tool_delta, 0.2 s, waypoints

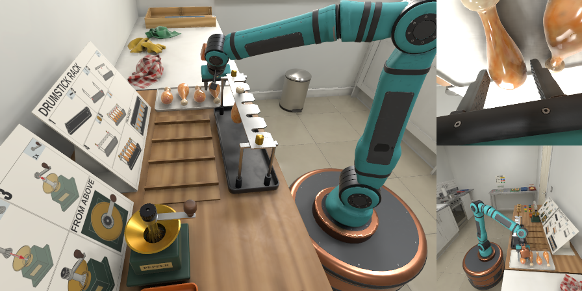R -12 499 964, -6 87 50, -99 1 -14, 60. Camera 1394, 1 65 76, 100 -1 0

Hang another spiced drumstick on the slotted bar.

R507500505500500500500
